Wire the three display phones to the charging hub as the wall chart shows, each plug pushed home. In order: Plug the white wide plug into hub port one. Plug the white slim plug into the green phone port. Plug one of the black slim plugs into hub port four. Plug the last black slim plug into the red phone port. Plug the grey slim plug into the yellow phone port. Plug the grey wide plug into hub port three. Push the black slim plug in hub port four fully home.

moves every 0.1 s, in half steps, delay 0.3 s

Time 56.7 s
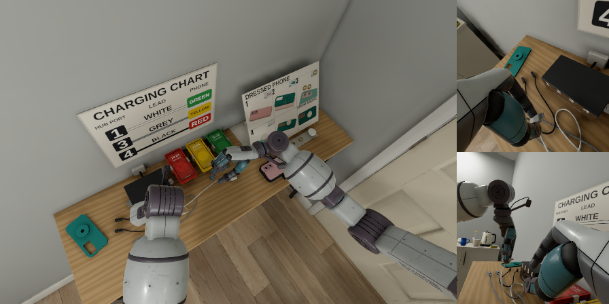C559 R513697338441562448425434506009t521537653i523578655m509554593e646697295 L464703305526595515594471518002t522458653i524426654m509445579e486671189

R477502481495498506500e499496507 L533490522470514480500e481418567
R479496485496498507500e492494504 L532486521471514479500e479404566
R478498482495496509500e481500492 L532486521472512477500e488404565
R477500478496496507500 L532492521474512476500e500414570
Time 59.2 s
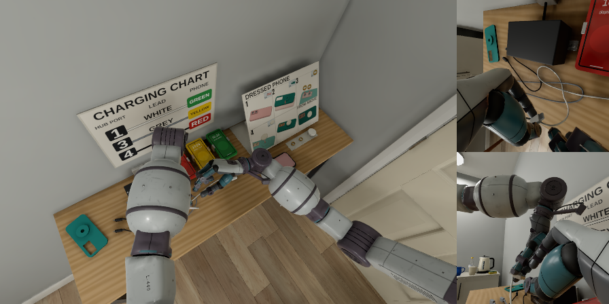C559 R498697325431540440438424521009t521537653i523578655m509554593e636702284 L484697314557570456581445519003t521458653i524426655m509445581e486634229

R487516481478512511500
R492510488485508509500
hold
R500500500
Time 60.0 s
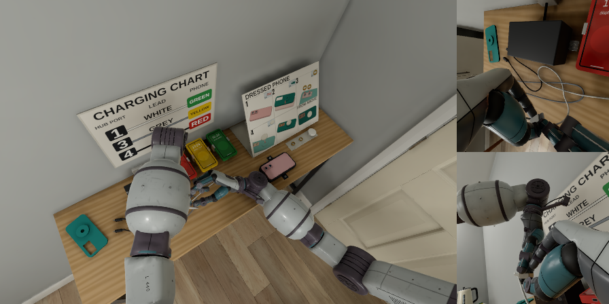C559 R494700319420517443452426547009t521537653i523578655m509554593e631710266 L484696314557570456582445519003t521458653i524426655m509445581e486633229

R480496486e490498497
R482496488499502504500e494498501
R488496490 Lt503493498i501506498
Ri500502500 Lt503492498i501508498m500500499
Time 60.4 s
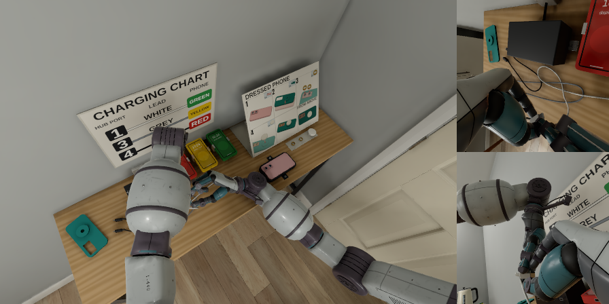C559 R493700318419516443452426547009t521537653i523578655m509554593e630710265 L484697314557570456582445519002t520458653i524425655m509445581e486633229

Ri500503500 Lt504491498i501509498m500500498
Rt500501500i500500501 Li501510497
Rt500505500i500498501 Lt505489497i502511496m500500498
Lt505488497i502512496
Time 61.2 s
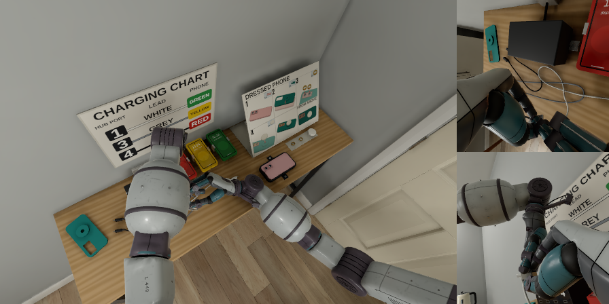C559 R490700317418514444454425548004t521541653i524576655m509554593e630709265 L484697314557570457581445519001t518457653i524426654m509445579e485633228

Rt500504500
Rt500499500i500498499
Rt500501499i501493499m500500499
Rt500504498i501489498m500499496
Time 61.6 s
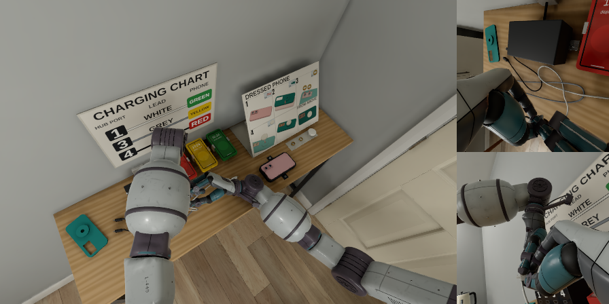C559 R490699317418514444454425548000t522545653i524573655m509554593e630709265 L484697314557570457581445518001t517457653i524426655m509445579e485633228

Rt500506498i501491498
Rm500500496
Rm500500496
Rm500500496
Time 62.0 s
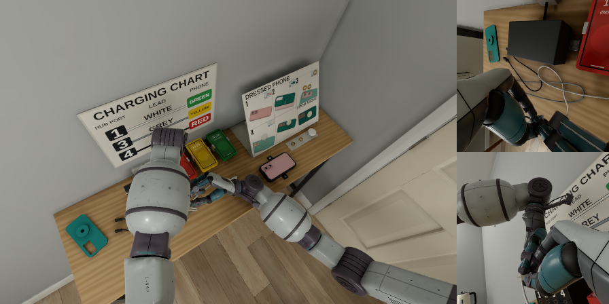C559 R490699317418514444454425548000t522546653i524572655m509554592e630709265 L484697314557570456581445518001t517457653i524426655m509445579e485633228

Rt501505499m500500496
Rm500500496
hold
Ri501492498m500500496 Lt505493498i501507498m500500502
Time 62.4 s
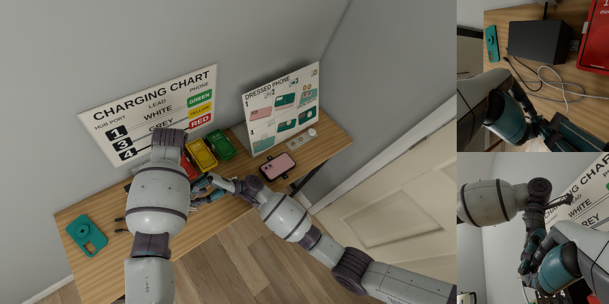C559 R490699317418514444454425548000t521546653i524572655m509554586e629709265 L484697314557570456582445518001t517457653i524426654m509445579e485634228

Lt505502500i500499500m500500506
Lt504507500i499494500m500503510
Rt501506498m500501498 Lt505508500i499493500m500501511
Lt505508501i499494500
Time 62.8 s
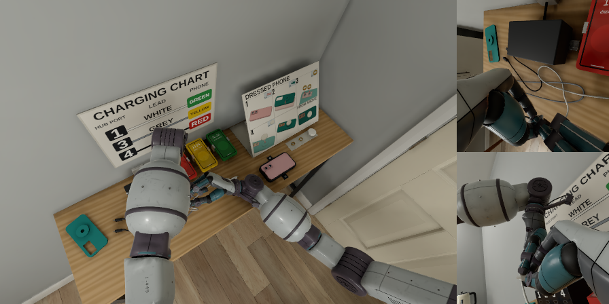C559 R490699317418514444454425548000t522546653i524572655m509554582e630709265 L484697314557570456582445518001t517457653i524426655m509445579e485634228

Lt505506501i499498500m500499504
Lt505504501
L502498501t505503500i500501500
L503490490e490490490
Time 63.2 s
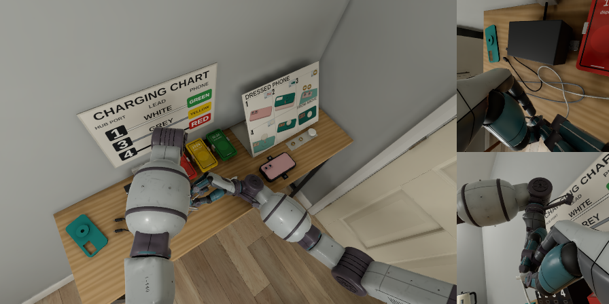C559 R490699317418514444454425548000t521546653i524571655m509555579e630709265 L484697314557570457581445518010t519464653i523419655m509446591e486633228

L505480478t505502501e479480478
L506474471t502501501e473476470
L505474468t498498500e473478470
L504474467e473476467
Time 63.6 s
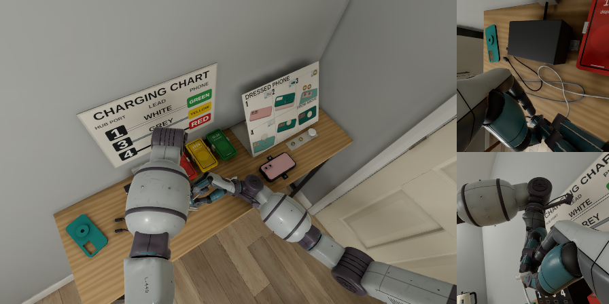C559 R490700317419514444454425548000t521546653i524571655m509555579e629709265 L484696313557570456581445518014t522467653i523419655m509446592e485633228

Ri501497499 L505470465e474474466
Rt499496501i499502501m500499514 L506472461t499498500e475474461
Rt499500501i500499501 L506474461t499499500e477476462
Ri500498501 L503482474e485484477
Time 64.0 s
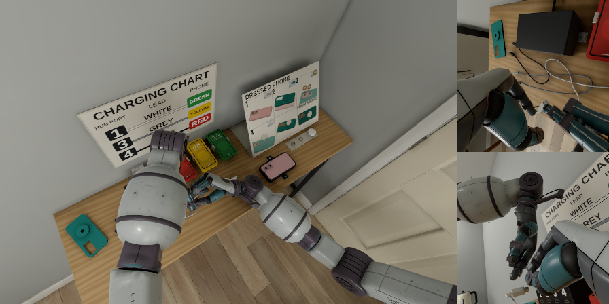C559 R490699316419514444454425547000t522550652i525567654m509555579e629710265 L486691307557570457582445518014t523466653i523419655m509446592e479628221

hold
Rt500503501
R500500503t501503499i501495498
Rt501507498i502491497m500500496
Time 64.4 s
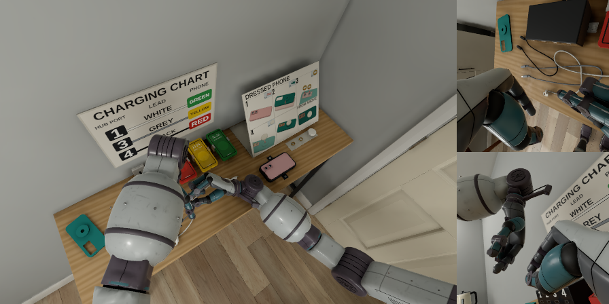C559 R490699316419514444454425547000t521548653i525567655m509554591e629709265 L487686300556570457582446518012t522465653i523419655m509446592e474623214

Rt501504499i501495499
Rt500504499
Rt500501499i500499499 L486498491509494505500e485488474
Rt500494499i499506500m500500502 L470496483520486511500e470482442
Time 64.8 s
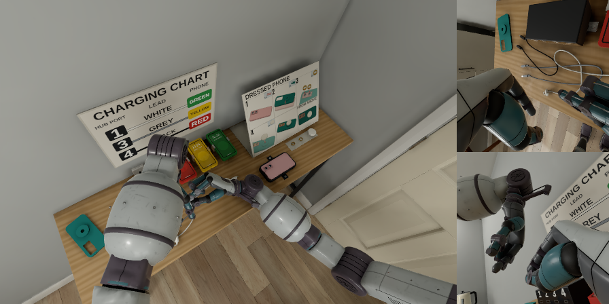C559 R490699317419514444454425547000t521549653i525565655m509554592e630709265 L487685299557570456582445519012t521465653i523419655m509446592e474623214

R507500488509504495500t500489500i498513500m500500504 L459492474527480514500
R517500473520510485500t500489500e562516500 L458494473530478514500
R526502465527514480500i499508500e593518517 L459494471529478511500
R529498465529514480500e601508534 L461492475529478511500
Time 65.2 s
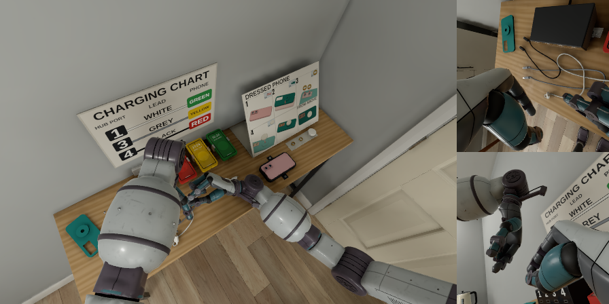C559 R490700317419514444454425547000t521548653i525566655m509554589e630710265 L484685298556575464583447519012t521465653i523419655m509446592e471621208

R528504463529510480500e592500540 L462496477528476510500
R522506464529508480500e578492544 L459496477529476509500
R514508465529508480500e566484549 L458498473529478506500
R510508466529506480500e557476557 L458498473529478506500
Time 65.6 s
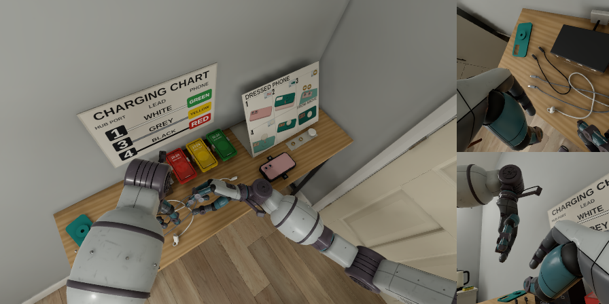C559 R493700311417531453449424540008t521538653i523578655m509554592e646712268 L476684294553584486584450521012t521465653i523419655m509446592e465621190

R507510467529506480500 L459496474530476504500
R503516468531504479500 L461500475530476504500
R496518468531504479500 L461500475532478503500
R490520471531504479500 L461498475531478500500
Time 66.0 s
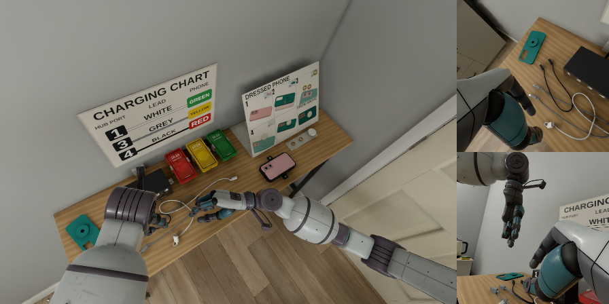C559 R498703303422555469438426525009t521537653i523579655m509554592e661709279 L466683290547587516583451525012t521465653i523419655m509446592e462621173

R486526470529504477500 L459500474531478500500
R483526473530502476500 L459500474533478498500
R484526476529500477500 L461500475531478497500
R485522477525498479500 L459502477532478496500
